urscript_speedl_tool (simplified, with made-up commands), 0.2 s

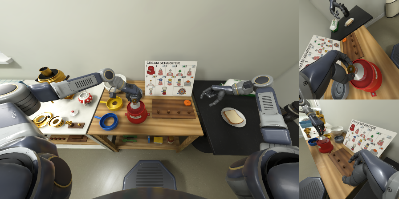R 341 478 362, -49 82 -30, -52 0 85, 32, tips 15 14 124, 15 79 125, 6 44 74, -10 40 66, -21 39 60. L -100 520 397, 0 100 1, -99 0 -16, 22, tips 15 -26 124, 24 -64 126, 6 -63 125, -10 -42 56, -22 -42 51. Base. Head 0 52. Camera 710, 0 79 61, 100 0 0

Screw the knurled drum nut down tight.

right: speedl(in_tool([0.000, 0.000, 0.000, 0.00, 0.00, 0.00]), a=5)
right: rq_move(170)
right: set_thumb([0.000, 0.000, 0.000])
right: set_index([0.000, 0.000, 0.000])
right: set_middle([0.000, 0.000, 0.000])
right: set_ring([0.000, 0.000, 0.000])
right: set_little([0.000, 0.000, 0.000])
left: speedl(in_tool([-0.001, -0.001, 0.005, 0.00, -0.02, 1.82]), a=5)
left: rq_move(236)
left: set_thumb([0.000, 0.000, 0.000])
left: set_index([0.000, 0.000, 0.000])
left: set_middle([0.000, 0.000, 0.000])
left: set_ring([-0.005, -0.004, 0.001])
left: set_little([0.000, 0.000, 0.000])
set_base([0.000, 0.000, 0.00])
set_head([0.00, 0.00])
